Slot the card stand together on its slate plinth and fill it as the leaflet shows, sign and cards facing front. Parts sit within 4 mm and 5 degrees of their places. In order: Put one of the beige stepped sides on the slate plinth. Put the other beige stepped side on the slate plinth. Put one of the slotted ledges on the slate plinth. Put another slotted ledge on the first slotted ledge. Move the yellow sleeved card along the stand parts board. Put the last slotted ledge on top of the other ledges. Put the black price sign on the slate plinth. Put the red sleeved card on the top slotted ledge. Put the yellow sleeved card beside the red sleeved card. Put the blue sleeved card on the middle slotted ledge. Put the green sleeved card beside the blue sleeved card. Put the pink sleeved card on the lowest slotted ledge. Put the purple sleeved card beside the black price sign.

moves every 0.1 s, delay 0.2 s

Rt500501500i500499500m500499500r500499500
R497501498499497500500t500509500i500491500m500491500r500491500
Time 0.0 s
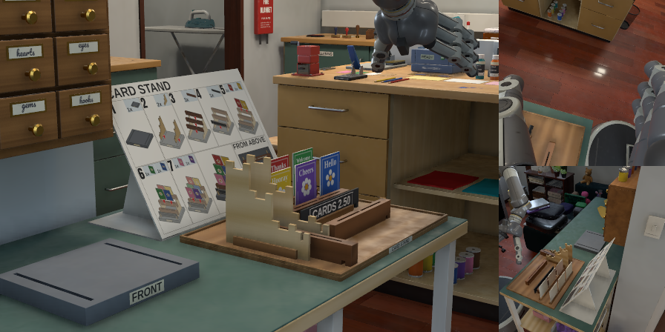C513 R578538638541558570590487458152t500408676i530590678m500590678r470590678e580474498

R492504496498493500500t500512500i500488500m500488500r500488500
R488506493497488501500t500511499i500489499m500489499r500489499
R484508491496484501500t500508499i500490499m500490499r500490499
R483508490496483501500t500507500i500489500m500489500r500489500
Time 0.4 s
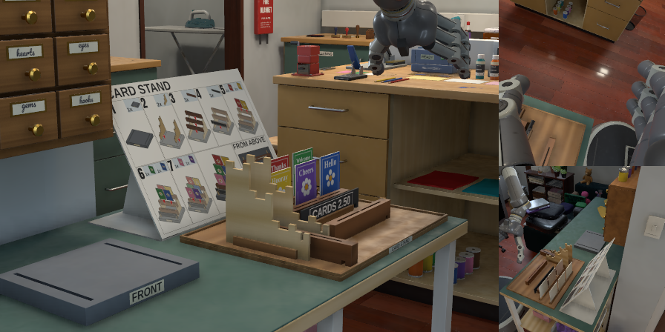C513 R575539636534561572594486468136t500419676i530578678m500578678r470578678e584470497

R482509490496483501500t500506500i500488500m500488500r500488500
R482509491495482501500t500507500i500488500m500488500r500488500
R482509491495482501500t500507499i500488500m500488500r500488500
R482509491495482501500t500508499i500488500m500488500r500488500
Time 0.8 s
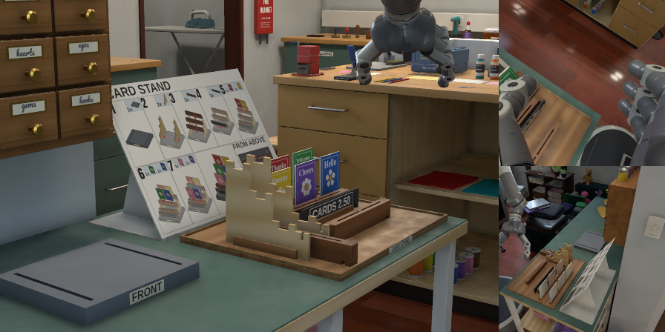C513 R566543632513566574599485495114t500427676i530564678m500564678r470564678e593460497

R482509491495482501500t500509499i500488500m500488500r500488500
R482509491495483501500t500510500i500488500m500488500r500488500
R482509491495483501500t500511500i500488500m500488500r500488500
R482509491495482501500t500511500i500488500m500488500r500488500
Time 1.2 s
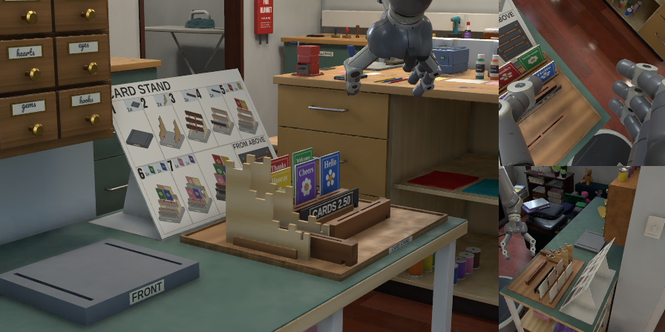C513 R558548628493571570596487523090t500436676i530550678m500550678r470550678e602449504

R482509491495482501500t500511500i500488500m500488500r500488500
R485507493496485501500t500510500i500488500m500488500r500488500
R488505495497488501500t500512500i500488500m500488500r500488500
R493503497498493501500t500512500i500488500m500488500r500488500
